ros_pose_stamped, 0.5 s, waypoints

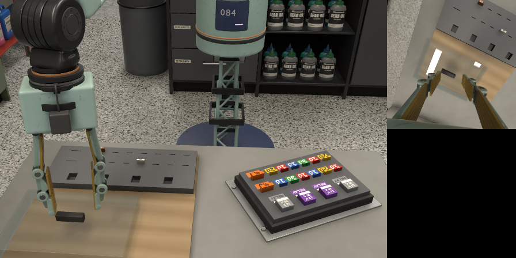R 1130 -314 98, 12 0 -99, -29 96 -4, 72. Base. Camera 1729 -43 659, -83 -6 -55, -6 100 0
pose: {position: {x: 1.1301, y: -0.3142, z: 0.0977}, orientation: {x: -0.149, y: 0.987, z: -0.011, w: 0.057}}
gripper: {position: 0.0717}
base: {forward: 0.0000, left: 0.0000, turn_left: 0.000}

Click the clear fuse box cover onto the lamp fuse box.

pose: {position: {x: 1.1318, y: -0.3279, z: 0.0962}, orientation: {x: 0.004, y: 0.998, z: -0.002, w: 0.059}}
base: {forward: 0.0000, left: 0.0001, turn_left: 0.000}
